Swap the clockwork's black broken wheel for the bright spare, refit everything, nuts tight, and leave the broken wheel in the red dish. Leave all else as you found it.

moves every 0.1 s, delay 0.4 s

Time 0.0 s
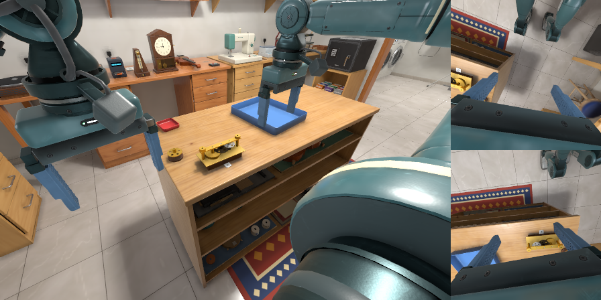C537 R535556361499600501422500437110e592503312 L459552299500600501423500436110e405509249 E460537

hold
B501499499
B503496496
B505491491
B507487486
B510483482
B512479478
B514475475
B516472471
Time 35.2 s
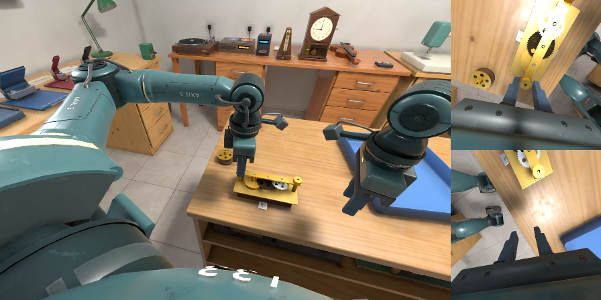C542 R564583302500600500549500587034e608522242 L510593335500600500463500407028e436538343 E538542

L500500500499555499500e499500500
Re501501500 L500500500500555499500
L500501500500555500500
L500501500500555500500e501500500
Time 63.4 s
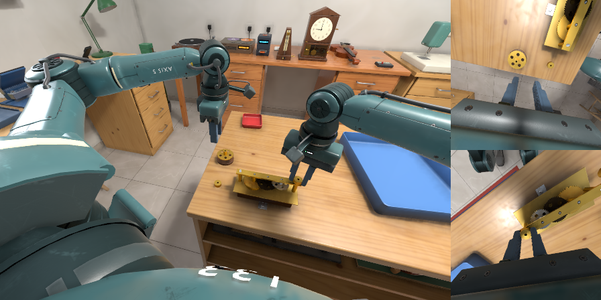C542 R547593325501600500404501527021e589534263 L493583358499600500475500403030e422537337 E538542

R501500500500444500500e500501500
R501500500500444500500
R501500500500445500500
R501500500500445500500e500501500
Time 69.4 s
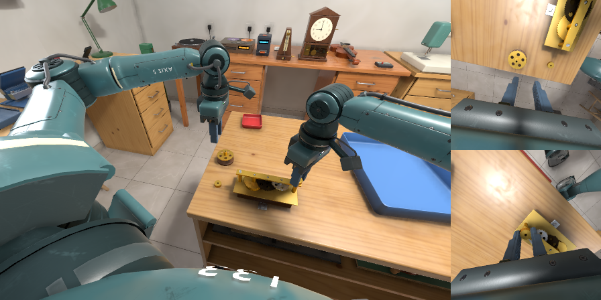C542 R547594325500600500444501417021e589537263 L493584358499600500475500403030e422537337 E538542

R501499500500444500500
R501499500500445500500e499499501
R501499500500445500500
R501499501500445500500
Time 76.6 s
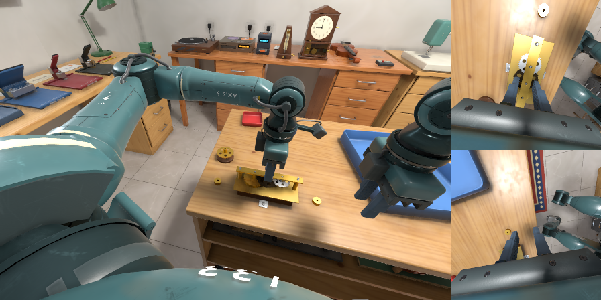C542 R569581299500600500478500402030e613532239 L528593330500600500475500403027e455538346 E538542

hold
hold
hold
L500494500
L501487501
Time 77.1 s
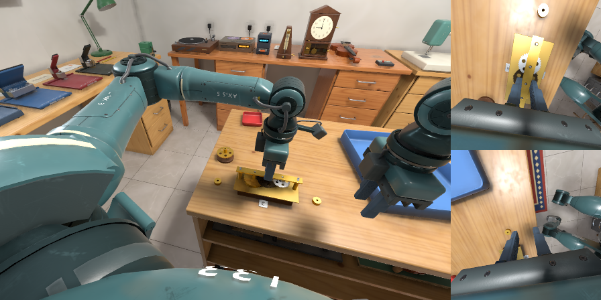C542 R569581299500600500478500402030e613532239 L528593330500600500475500403018e455538346 E538542

L502483506
L503484513
L507490528
L511499541
L511513541
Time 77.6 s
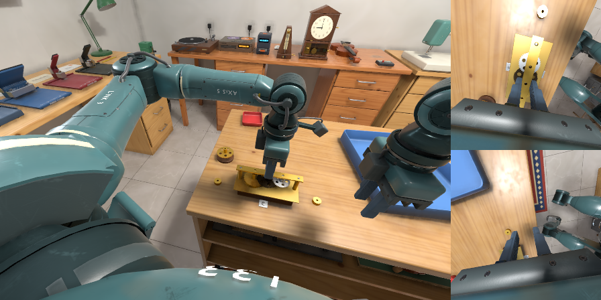C542 R569581299500600500478500402030e613532239 L529589331500600500475500403018e455536346 E538542

L508526534
L504538519
L502545506
L500540500
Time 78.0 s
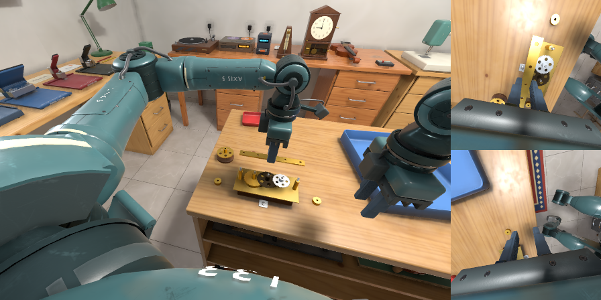C542 R569581299500600500478500402030e613532239 L532587344500600499475499403018e458537346 E538542

L500528499e501510500
L500516500e500503499
L500508500
hold
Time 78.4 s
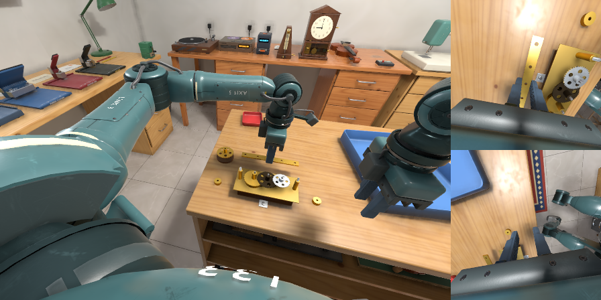C542 R569581299500600500478500402030e613532239 L534604351500600500475500403018e460544346 E538542

hold
R500500500
hold
L500501500500500500510
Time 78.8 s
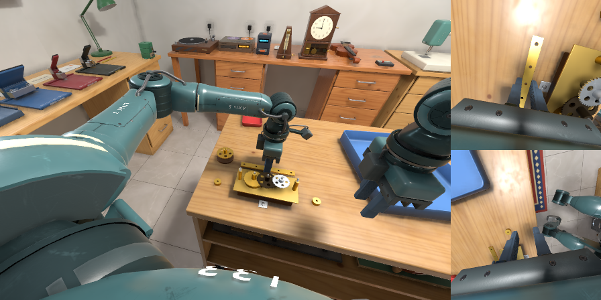C541 R569582299500600500478500402030e613533239 L534611351500600500475500403018e460546346 E538542

L500501500500500500508
hold
hold
L500499500
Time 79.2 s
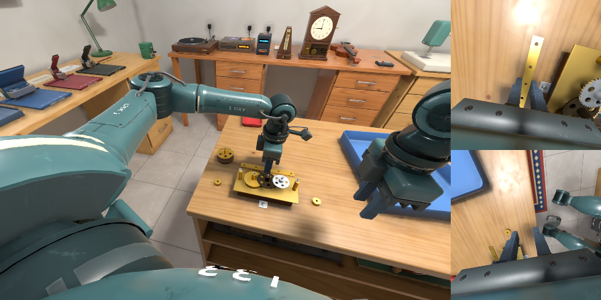C542 R568582299500600500478500402030e613533239 L534611351500600500475500403025e460546346 E538542

L500492500501496499500
L500483501502492499500
L500472501503488499500
L501465502504485499500
L500463501504484499500
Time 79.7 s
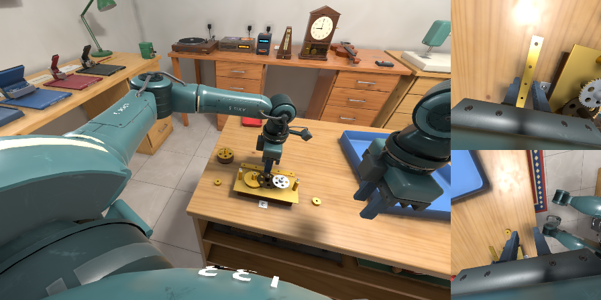C542 R568582299500600500478500402030e613533239 L534610351501600500477501403026e459546346 E538542

R499500501500500500496 L498464501504483498500
R492502507500501500500 L493467502504483497500
R483504515 L487472503504483497500
R474506525 L481480504504483497500
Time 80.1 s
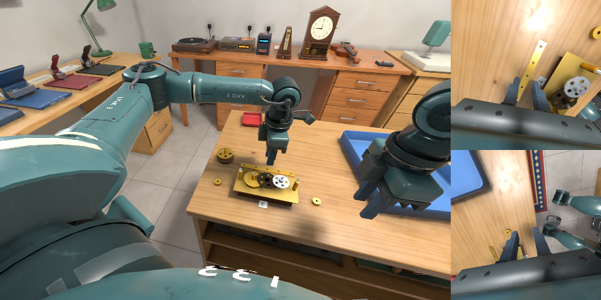C542 R568582299500600500478500402030e613533239 L534594351502600507501507400026e458540346 E538542

R467507531500501500500 L476488504504483497500
R463508533 L470494505504483497500
R463508534500501500500 L465497505504484497500
R464508533501501500500 L463499505504484496500
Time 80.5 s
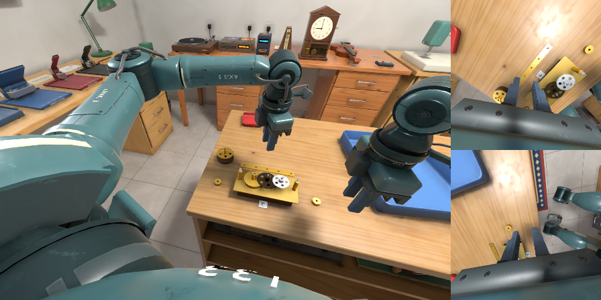C542 R560584307500600500477500403026e607533246 L527583352504599514528512405026e452535346 E538542

R467508531501501500500e462501526 L462500506503483495500
R475506523 L463500505503484495500e463502486
R483503515501501500500 L466499505503486496500e466499485
R492501507 L475499503502489497500
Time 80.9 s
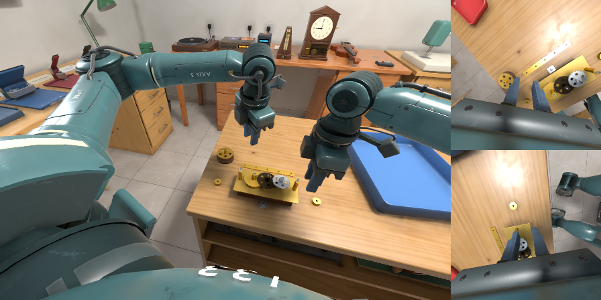C542 R544587322500600499475499403026e592536261 L512582355506598521551515416026e436535343 E538542

L484500502501493498500
R501500501500500500500 L492500501
L498500500500499500500
R500500500
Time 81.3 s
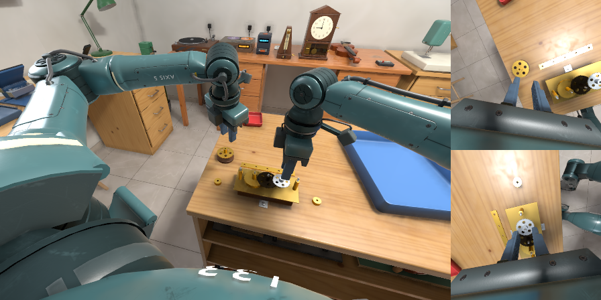C542 R538588328500600500474500403026e582535267 L500581357507596526567515427026e422535337 E538542

hold
hold
R500508500
R500516499
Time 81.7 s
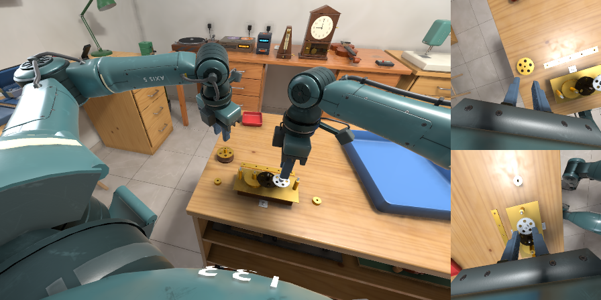C542 R538588328500600500474500403026e582535267 L498581357507596526569514429026e419535336 E538542

R500519499
R500515500
R500508500
hold
R500500500
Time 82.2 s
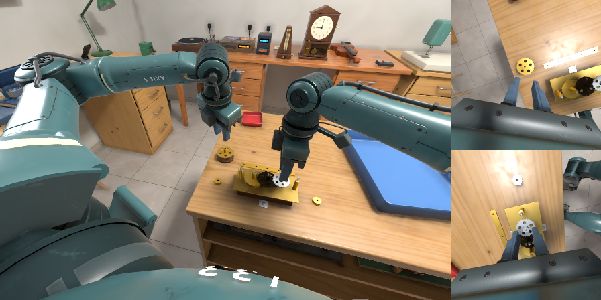C542 R538592328500600500474500403026e582538267 L498581357507596526569514429026e420535336 E538542

R500500500500500500481
hold
hold
hold
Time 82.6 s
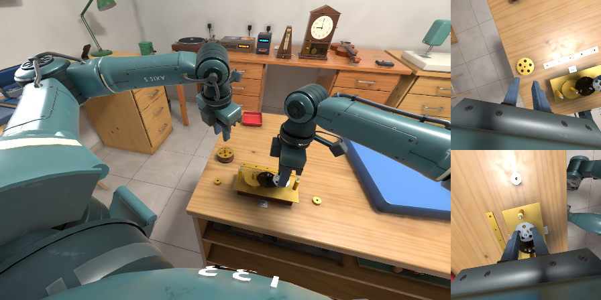C542 R538595328500600500474500403026e582539267 L498581357507596526569514429026e420535336 E538542

hold
hold
hold
hold
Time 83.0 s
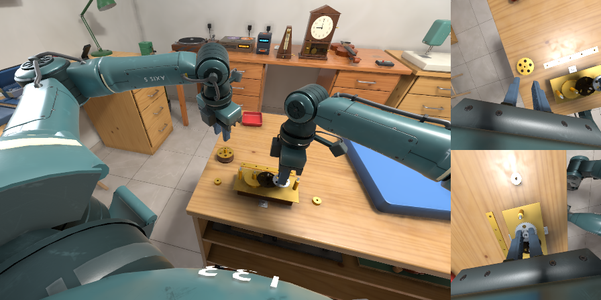C542 R538595328500600500474500403012e582539267 L498581357507596526569514429026e420535336 E538542

R500490500
R500480500 L501501499
R500474500 L506501495501497499500
R502473500 L512503489502493498500
R509473499 L520504482502490496500
R518476498e510485493 L526505477503487495500
R533485496e520488487 L530505475503485494500
